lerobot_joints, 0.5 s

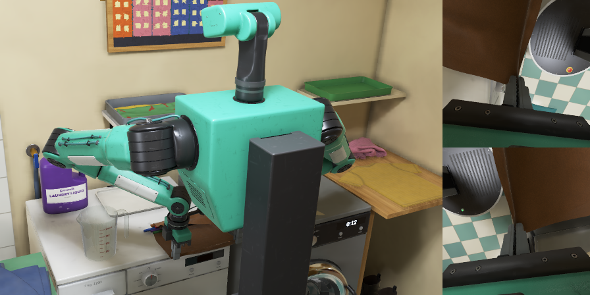R joints 41 46 -95 132 32 -84 1, 296 -153 30, 10 1 -100, 100 -1 10, 2. L joints 74 20 -129 126 42 -70 32, 301 75 29, 11 -1 -99, -99 2 -11, 2. Torso joints 801. Base. Camera -1005 691 991, 80 -47 -38, -49 -87 5
{"right_j1.pos": 40.9, "right_j2.pos": 45.6, "right_j3.pos": -94.8, "right_j4.pos": 131.6, "right_j5.pos": 31.7, "right_j6.pos": -84.0, "right_j7.pos": 1.2, "right_grip.pos": 2, "left_j1.pos": 74.0, "left_j2.pos": 20.0, "left_j3.pos": -129.2, "left_j4.pos": 126.4, "left_j5.pos": 41.9, "left_j6.pos": -70.1, "left_j7.pos": 31.8, "left_grip.pos": 2, "t1.pos": 801.3, "forward.pos": 0.0, "left.pos": 0.0, "turn_left.pos": 0.0}

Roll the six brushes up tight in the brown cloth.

{"right_j1.pos": 39.6, "right_j2.pos": 45.8, "right_j3.pos": -95.6, "right_j4.pos": 133.1, "right_j5.pos": 29.7, "right_j6.pos": -84.9, "right_j7.pos": 2.5, "right_grip.pos": 5, "left_j1.pos": 72.6, "left_j2.pos": 19.5, "left_j3.pos": -129.4, "left_j4.pos": 127.9, "left_j5.pos": 40.4, "left_j6.pos": -71.9, "left_j7.pos": 33.7, "left_grip.pos": 4, "t1.pos": 801.3, "forward.pos": 0.0, "left.pos": 0.0, "turn_left.pos": 0.0}
